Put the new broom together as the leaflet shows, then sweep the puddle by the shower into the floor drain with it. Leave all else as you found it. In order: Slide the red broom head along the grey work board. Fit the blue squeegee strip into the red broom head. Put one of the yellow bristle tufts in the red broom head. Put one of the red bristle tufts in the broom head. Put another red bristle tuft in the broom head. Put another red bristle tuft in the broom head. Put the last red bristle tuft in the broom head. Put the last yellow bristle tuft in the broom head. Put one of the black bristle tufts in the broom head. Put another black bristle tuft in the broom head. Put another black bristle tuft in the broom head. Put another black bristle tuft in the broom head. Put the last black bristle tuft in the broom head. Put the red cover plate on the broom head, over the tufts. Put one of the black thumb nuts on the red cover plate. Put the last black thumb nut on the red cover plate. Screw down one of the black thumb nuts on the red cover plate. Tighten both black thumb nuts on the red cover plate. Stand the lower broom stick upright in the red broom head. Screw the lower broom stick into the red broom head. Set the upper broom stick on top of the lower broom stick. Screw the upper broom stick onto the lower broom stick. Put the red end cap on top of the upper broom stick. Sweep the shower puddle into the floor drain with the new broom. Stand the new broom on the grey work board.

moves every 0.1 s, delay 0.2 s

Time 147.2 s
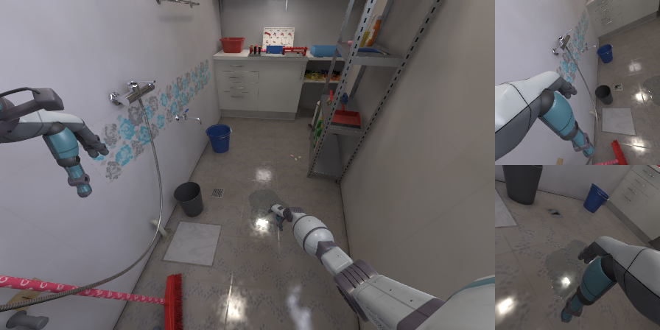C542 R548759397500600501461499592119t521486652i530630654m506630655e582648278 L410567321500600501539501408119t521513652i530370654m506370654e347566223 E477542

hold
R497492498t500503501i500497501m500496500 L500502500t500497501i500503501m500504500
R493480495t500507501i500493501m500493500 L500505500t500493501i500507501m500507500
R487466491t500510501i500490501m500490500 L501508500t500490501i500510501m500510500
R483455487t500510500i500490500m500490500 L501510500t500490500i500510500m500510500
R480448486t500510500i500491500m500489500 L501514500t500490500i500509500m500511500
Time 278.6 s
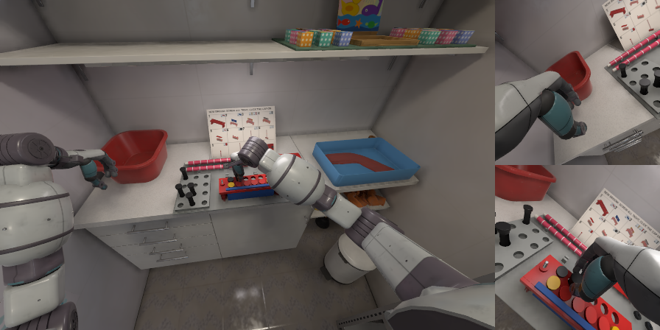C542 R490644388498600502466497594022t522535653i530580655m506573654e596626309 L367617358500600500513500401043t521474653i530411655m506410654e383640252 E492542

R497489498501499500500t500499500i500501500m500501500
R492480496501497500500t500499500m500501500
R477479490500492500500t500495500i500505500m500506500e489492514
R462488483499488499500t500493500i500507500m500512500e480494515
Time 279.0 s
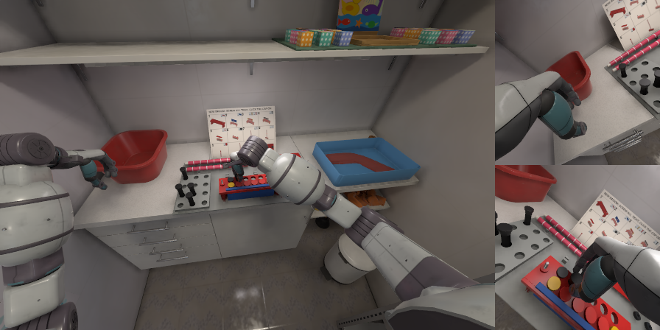C542 R488640387498600503464497593025t522533653i530582655m506575654e595625310 L367617357500600500513500401043t521474653i530411655m506410654e383640252 E492542

R453495478499484499500t500494500i500505500m500512500
R451497479499484499500t500498500
R452500478499484500500m500503500
R452501477499484500500t500502500
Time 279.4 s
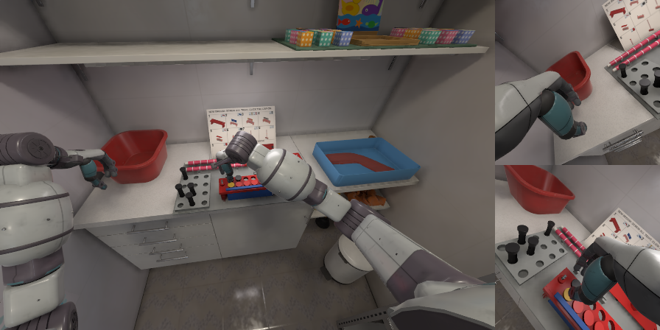C542 R474636380499600502449498586041t521526653i530588655m506587654e589623315 L367617358500600500513500401043t521474653i530411655m506410654e383640252 E492542

R453499478500484500500
R452501478499485500500
R452503478499488500500e468499508
R454505478499491500500
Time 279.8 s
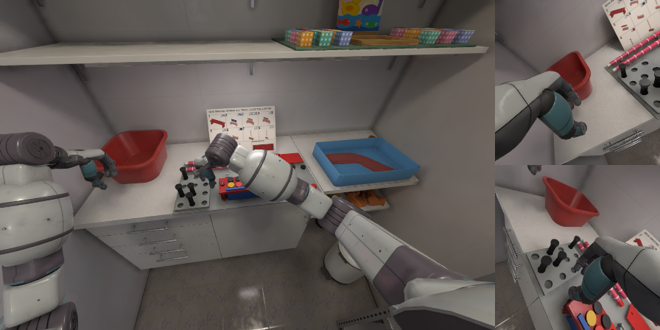C542 R455636371500600501431499573040t521528653i530588655m506588654e577624319 L367617358500600500513500401043t521474653i530411655m506410654e383640252 E492542

R462506482500495500500
R472505487
R485503493
R495501497
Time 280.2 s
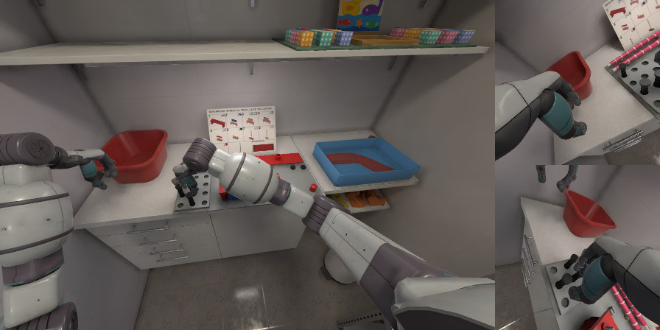C542 R438638363501600500424500565040t521528653i530588655m506588654e564624321 L367617357500600500513500401043t521474653i530411655m506410654e383640251 E492542

hold
hold
hold
R500509501
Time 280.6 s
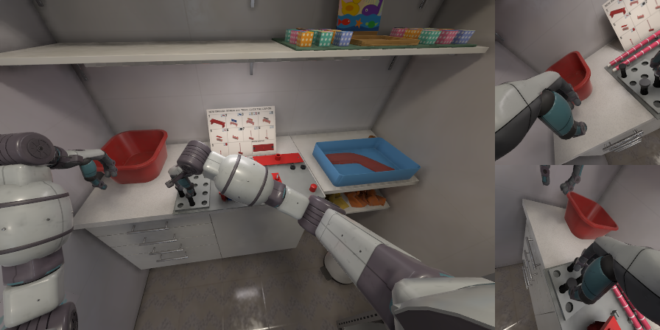C542 R435639362500600500424500565040t521528653i530588655m506588654e560624321 L367617357500600500513500401043t521474653i530411655m506410654e383640251 E492542

R500518502
R501524501
R501520501
R500513500
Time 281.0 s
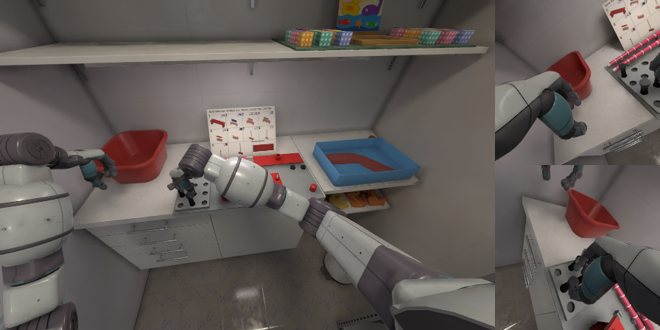C542 R435645362500600500424500565040t521528653i530588655m506588654e561626319 L367617357500600500513500401043t521474653i530411655m506410654e383640251 E492542

hold
R500501499500499500500
R500500500
hold
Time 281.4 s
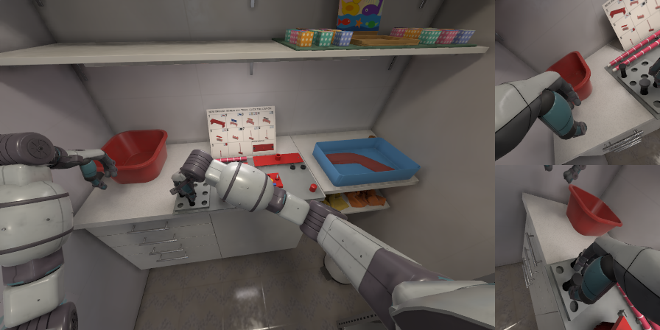C542 R435648362500600500424500565040t521528653i530588655m506588654e561628318 L367617357500600500513500401043t521474653i530411655m506410654e383640252 E492542

hold
Rt500503500i500495499m500497500
Rt500504500i500493499m500495500
Rt500504500
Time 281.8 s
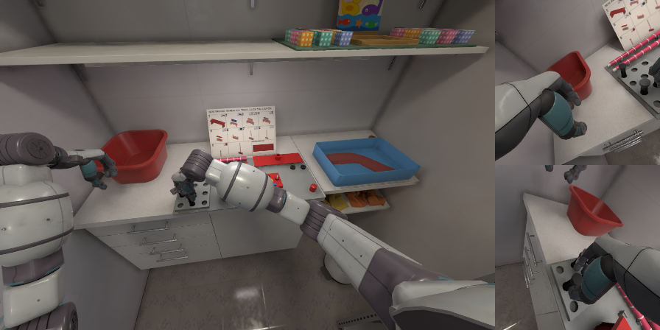C542 R435648363500600500423500564040t521528653i530588655m506588654e561627318 L367617357500600500513500401043t521474653i530411655m506410654e383640251 E492542

Rt500503500i500496500m500495500
Rt500503500i500497500m500495500
Rt500503500i500496500m500495500
Rt500499500i500501500m500495500
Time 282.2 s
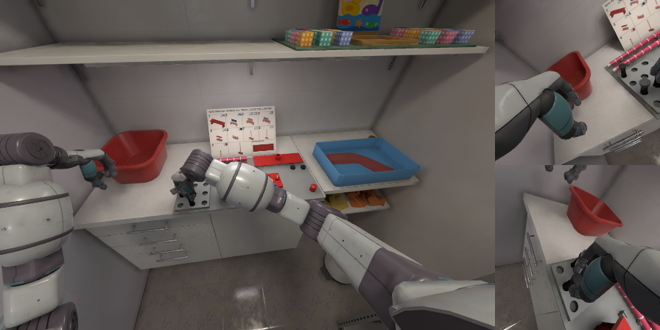C542 R435648363500600500423500564028t522532653i530580654m506582654e561627318 L367617357500600500513500401043t521474653i530411655m506410654e383640251 E492542

Rm500495500
Rm500498500
Rt500507499i499496499m500500499
Rt501511498i499493499m500500499
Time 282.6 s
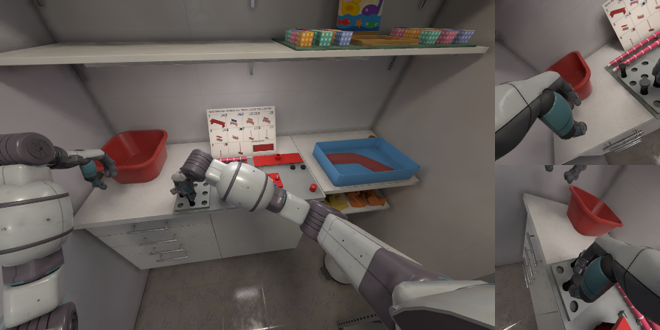C542 R435648363500600500423500564027t522531653i530581654m506576655e561627318 L367617357500600500513500401043t521474653i530411655m506410654e383640252 E492542

Rt500508498i500495499
Rt500507498i500495499m500498499
Rt500508498i500494498m500497499
Rt501509498i500493498
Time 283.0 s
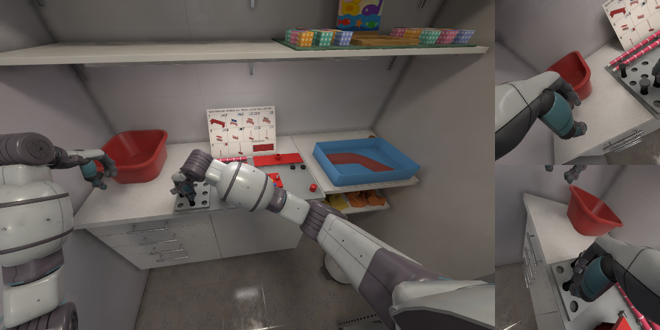C542 R435648363500600500423500564024t522535653i530579654m506578654e561627318 L367617357500600500513500401043t521474653i530411655m506410654e383640251 E492542

hold
R500494500
R500483500
R500472500
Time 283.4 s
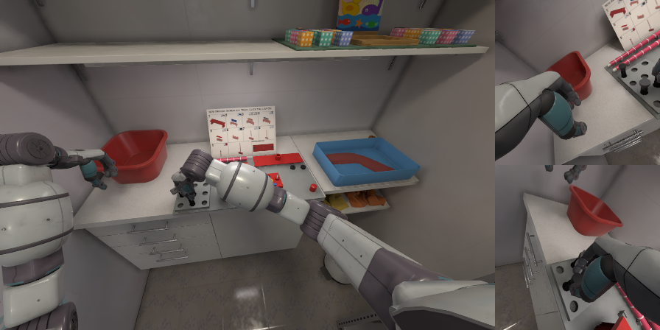C542 R435648362500600500423500564023t521535652i530579654m505577654e561627318 L367617357500600500513500401043t521474653i530411655m506410654e383640251 E492542

R500466500
R500460500
R499452500e492479518
R508453504500503500500e498478517
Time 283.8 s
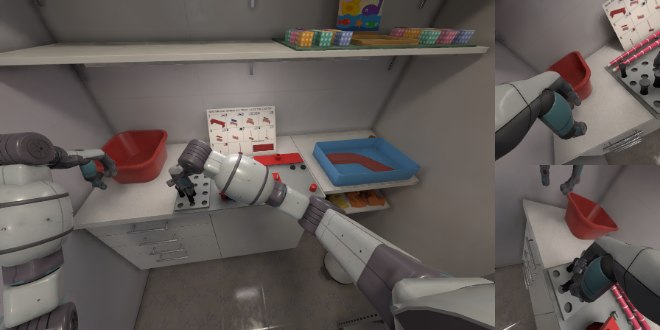C542 R435637363500600500423500564023t521535653i530579654m505577654e560624321 L367617357500600500513500401043t521474653i530411655m506410654e383640252 E492542

R523464511500506500500
R539480516499510500500t501511498i499493498m501496499
R548491520499512500500t501509498i499494498m501497499
R551498522500513500500t501510498i499493498
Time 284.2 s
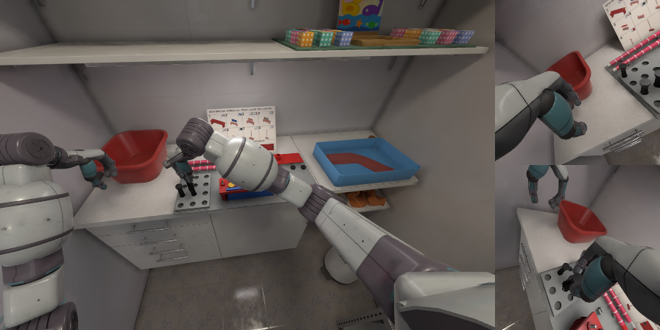C542 R441620365500600501427499568023t521535653i530579654m505577654e561617326 L367617357500600500513500401043t521474653i530411655m506410654e383640252 E492542

R551500523500512500500t501511497i500492498m500496498
R550500521500512499500t501510498i500493499m500497499
R551500521500513499500t501509498
R551500522500513499500t501510498i499493498
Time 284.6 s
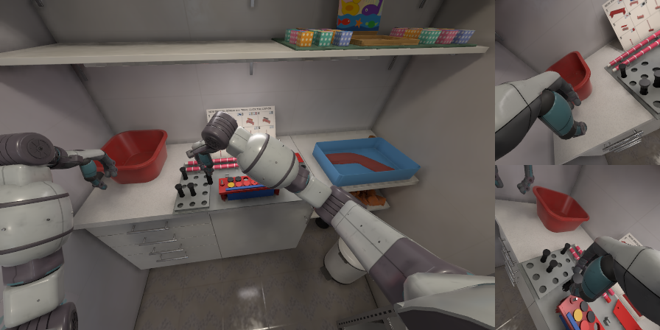C542 R464619375499600500442499581023t521535653i530579654m506577654e577617323 L367617357500600500513500401043t521474653i530411655m506410654e383640251 E492542

R551501522500513500500t501509498i499494498e534496492
R551502522500513500500
R550504521500512499500
R542509518500509499500
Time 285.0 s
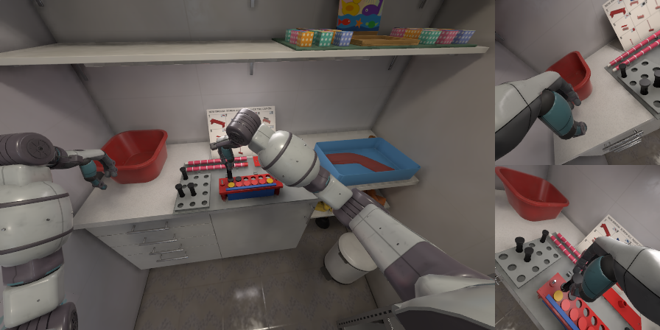C542 R484619383499600500458500591023t521535653i530579654m506577654e591616319 L367617357500600500513500401043t521474653i530411655m506410654e383640251 E492542

R529517512500505499500
R516519506500502500500t502510498i500493498
Rt502509498
R501502501
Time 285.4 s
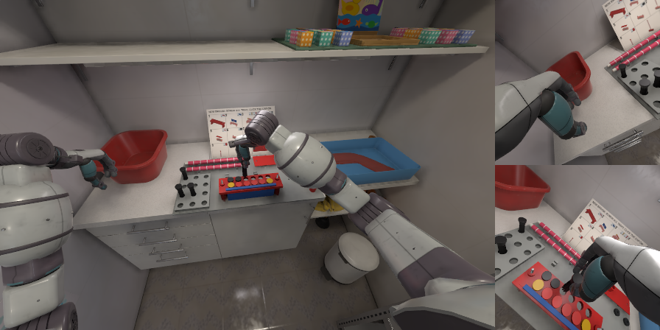C542 R497624388500600500465500594023t521535653i530579654m506577654e599617316 L367617357500600500513500401043t521474653i530411655m506410654e383640251 E492542

Rt501509498
hold
R500501500501501499500
R500504500503501500500
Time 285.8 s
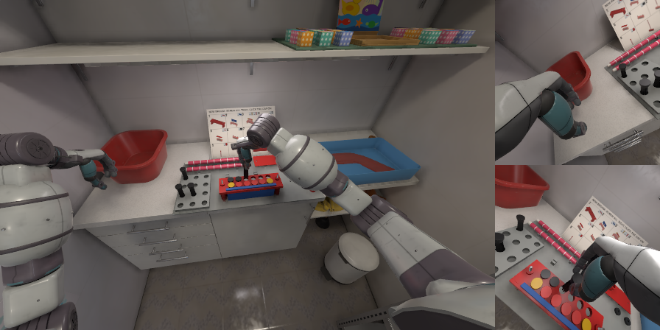C542 R498625389499600500466500594023t522535653i530579654m506577654e600618314 L367617357500600500513500401043t521474653i530411655m506410654e383640251 E492542

R500509499505500501500
R501514498
R500516499
R500524500t500510498
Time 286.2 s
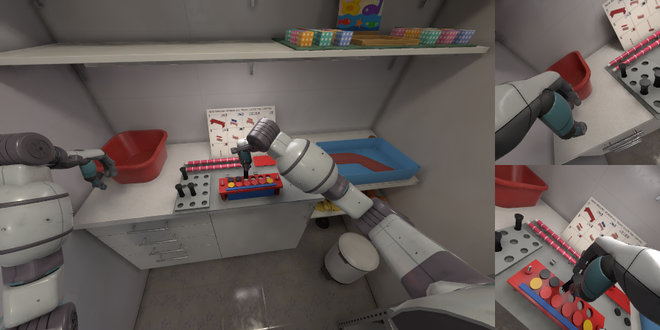C542 R498628389499600504466495594023t522535653i530579654m506577654e601619312 L367617357500600500513500401043t521474653i530411655m506410654e383640251 E492542

R499533500t500511497m500496498
R500532500i500497499m500496498
R500528500t500507498i500496498m500495498e504507490
R501519500i500497499
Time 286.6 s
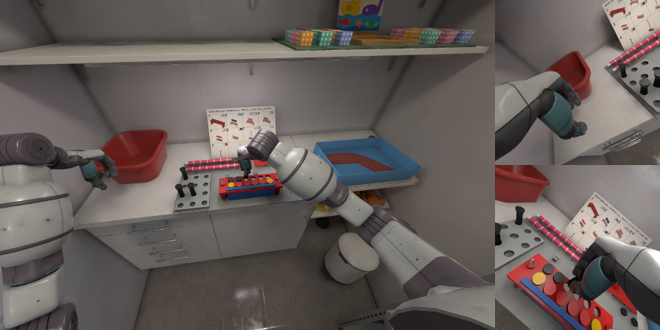C542 R498639389499600505466495594014t523541651i530573653m506576653e602624307 L367617357500600500513500401043t521474653i530411655m506410654e383640251 E492542

Rt499507499i500497500
Rm501494499
Rt498508498i500497499
Rt498509498i500497499m501492498
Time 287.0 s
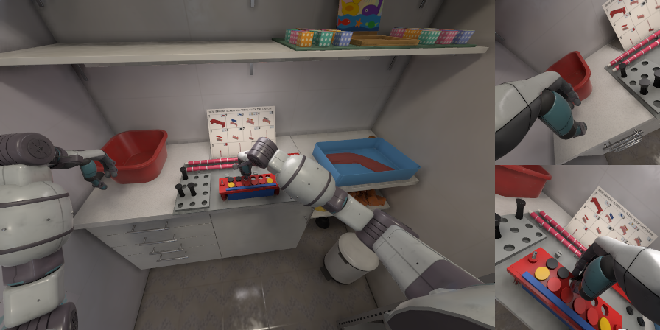C542 R498643389499600505466495594011t523541652i530571653m506576654e603625306 L367617357500600500513500401043t521474653i530411655m506410654e383640251 E492542

R500500500500500501500t499504499i500499500m500496499
Rt501500500i500501501m500500499
Rt500500499m500501499
Rt500499500i500502500
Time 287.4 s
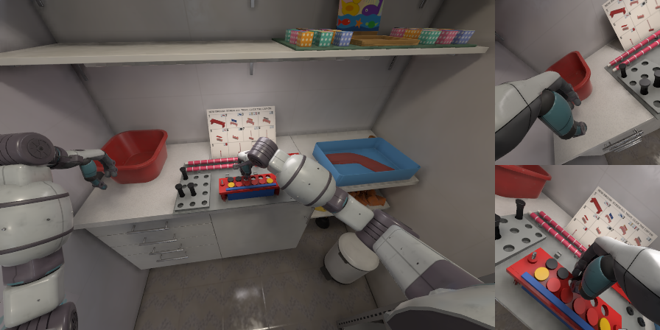C542 R498643389498600505466495594012t523541652i530570653m506576654e603625306 L367617357500600500513500401043t521474653i530411655m506410654e383640252 E492542

Ri500502500m500501500
Rt500499500i500502500m500501500
Rt499495500i500506500m500506500
Rt499489500i500512501m500510500
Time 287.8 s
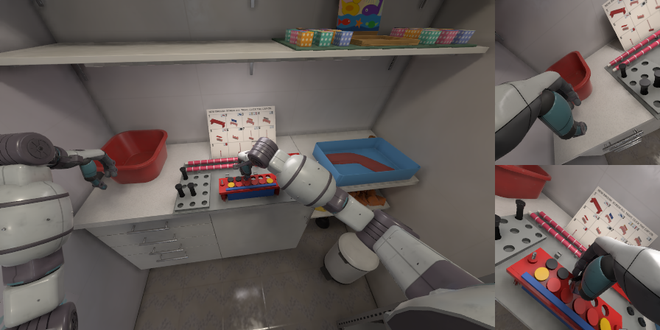C542 R498643389498600505466495594015t523539652i530572653m506577654e603625306 L367617357500600500513500401043t521474653i530411655m506410654e383640251 E492542

Rt498490501i500512502
Rt499494501i500509501m500505501
hold
hold
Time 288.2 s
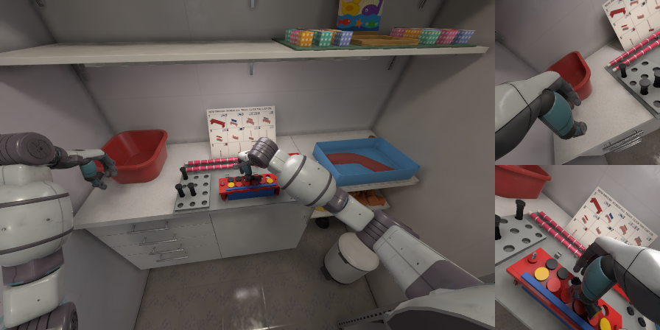C542 R498643389498600505466495594037t522529653i530586655m506587654e603625306 L367617357500600500513500401043t521474653i530411655m506410654e383640252 E492542

Rt499499500i500501500
hold
R498494500500499500500
R494482499500498500500
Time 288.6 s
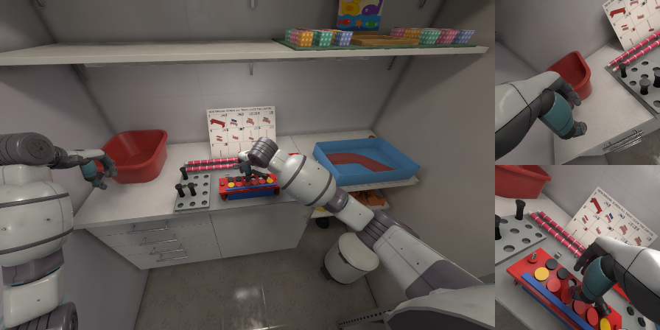C542 R498643389498600505466495594039t522528653i530587654m506588655e603625306 L367617357500600500513500401043t521474653i530411655m506410654e383640252 E492542

R481476497500495500500
R463482493499490499500
R448492490498485499500
R443497490499484499500
